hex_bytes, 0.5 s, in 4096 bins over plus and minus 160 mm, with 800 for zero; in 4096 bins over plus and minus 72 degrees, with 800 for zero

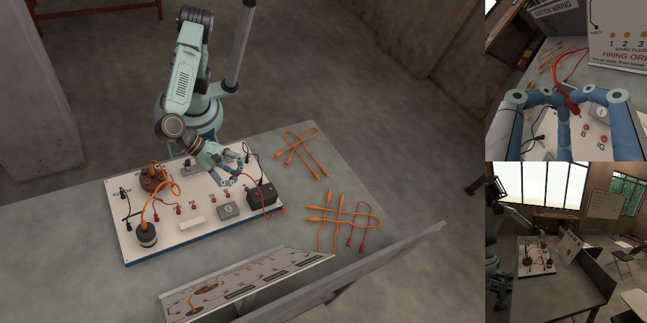R 69 821 577, 81 54 -22, -59 75 -31, 7, tips 0 -10 130, 13 7 133, -9 1 130. Base. Camera 1047, 8 79 61, 99 -10 0

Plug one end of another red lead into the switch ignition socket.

59ACBB8B485799A88FFFF800800800800800800800800800800800800
